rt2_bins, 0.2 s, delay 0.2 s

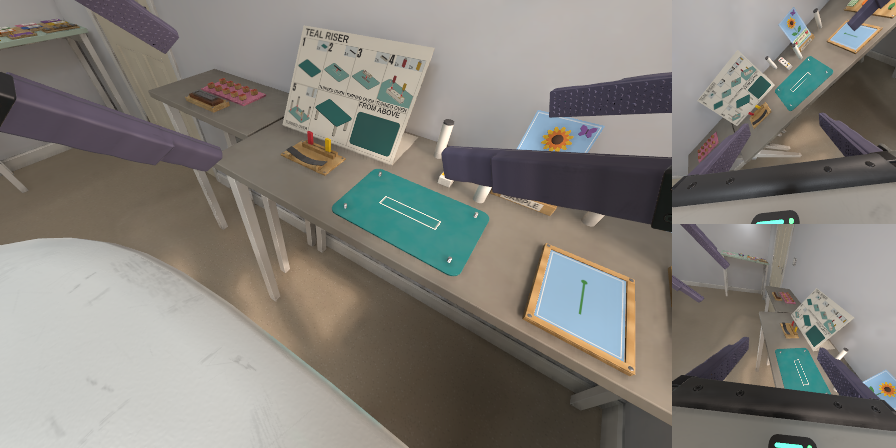R 395 52 347, 36 83 -42, 93 -35 10, 128. L 255 308 363, 73 -1 -68, -41 -80 -43, 128. Base. Camera 135 47 460, 55 41 -73, 59 -81 0

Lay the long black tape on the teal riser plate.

0 128 128 128 128 128 128 0 128 128 128 128 128 128 0 155 128 128
